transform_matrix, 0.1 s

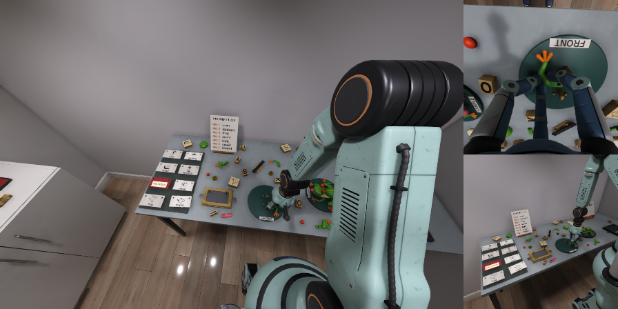R 319 33 44, 0 0 -100, 48 88 0, 7, tips 0 -7 147, 18 10 147, -6 4 147. Base. Camera 42 218 766, 61 7 -79, 11 -99 0
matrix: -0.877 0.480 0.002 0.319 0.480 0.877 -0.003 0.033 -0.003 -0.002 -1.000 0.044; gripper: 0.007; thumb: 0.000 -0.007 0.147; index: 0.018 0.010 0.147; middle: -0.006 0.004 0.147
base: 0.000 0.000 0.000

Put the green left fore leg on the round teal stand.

matrix: -0.873 0.487 0.002 0.320 0.487 0.873 -0.003 0.032 -0.003 -0.002 -1.000 0.042; gripper: 0.000; thumb: 0.000 -0.001 0.143; index: 0.011 0.007 0.144; middle: 0.002 -0.001 0.142
